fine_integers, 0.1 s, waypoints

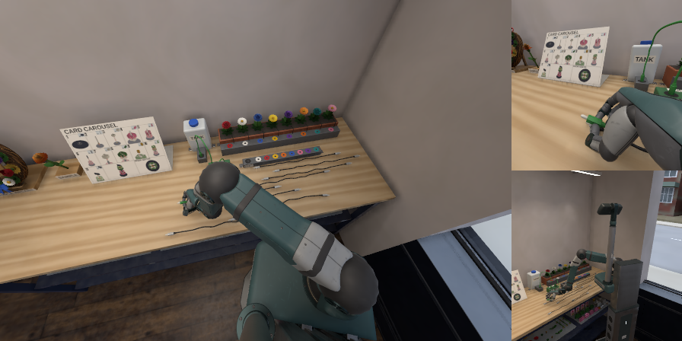R 300 592 44, -23 64 -73, 91 41 7, 1, tips 18 35 106, 19 57 107, 7 45 63. Base. Head 10 57. Camera 9 186 893, 53 9 -84, 17 -99 0
30039,59235,4379,-13183,-21011,-6015,73,1805,3503,10570,1851,5684,10744,659,4469,6347,0,0,0,1719,9980

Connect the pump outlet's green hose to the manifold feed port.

33362,56621,7708,-12746,-23197,-6439,95,2000,4897,9803,2151,4369,9955,658,4471,6385,-10,0,12,1717,9979
